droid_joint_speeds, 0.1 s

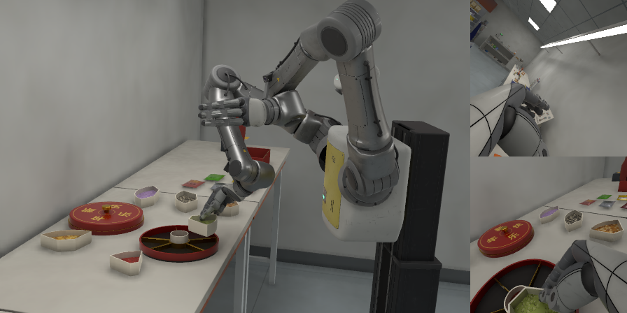R joints 113 34 -112 132 -114 91 37, 489 -129 94, 62 22 -75, 20 -97 -13, 0, tips 18 45 133, 18 56 135, 7 49 68, -11 47 60. L joints 159 60 -117 139 -114 106 22, 490 225 478, 99 -2 -13, -4 -99 -14, 104, tips 9 10 133, 25 -112 135, 6 -113 135, -11 -113 131. Torso joints 667. Base. Camera 487 1536 670, -5 -97 -22, -100 4 4

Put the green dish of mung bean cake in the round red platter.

[0.00, -0.01, -0.01, 0.03, -0.04, 0.00, -0.01, 1.00, 0.000, 0.000, 0.000, 0.000, 0.000, 0.000, 0.000, 0.000, 0.000, 0.000, 0.000, 0.000, 0.00, 0.00, 0.00, 0.00, 0.00, 0.00, 0.00, 0.00, 0.000, 0.000, 0.000, 0.000, 0.000, 0.000, 0.000, 0.000, 0.000, 0.000, 0.000, 0.000, 0.000, 0.000, 0.000, 0.00]
